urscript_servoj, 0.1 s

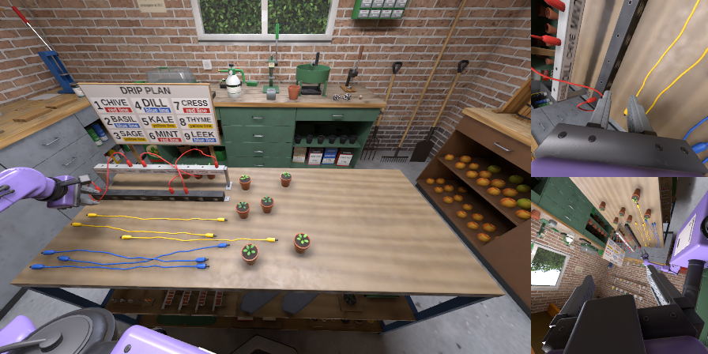R joints 153 83 94 88 98 131 -97, 310 -367 561, 37 78 -51, -89 14 -44, 94. L joints 66 112 103 85 -60 -59 104, 380 742 119, 49 18 -85, -75 -41 -52, 30. Torso joints 704. Base. Head 15 42. Camera 131 22 607, 72 19 -67, 26 -97 0
servoj([2.6641, 1.4465, 1.6374, 1.5392, 1.7069, 2.2859, -1.6965]) # right
rq_move(0) # right
servoj([1.1535, 1.9601, 1.7974, 1.4781, -1.0458, -1.0232, 1.8158]) # left
rq_move(172) # left
set_torso([0.704])
set_base([0.000, 0.000, 0.0000])
set_head([0.2634, 0.7340])

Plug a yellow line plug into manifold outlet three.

servoj([2.6641, 1.4456, 1.6372, 1.5388, 1.7069, 2.2862, -1.6966]) # right
servoj([1.0905, 1.7994, 1.8931, 1.2110, -1.1346, -1.2874, 1.7125]) # left
set_base([0.000, 0.000, 0.0003])
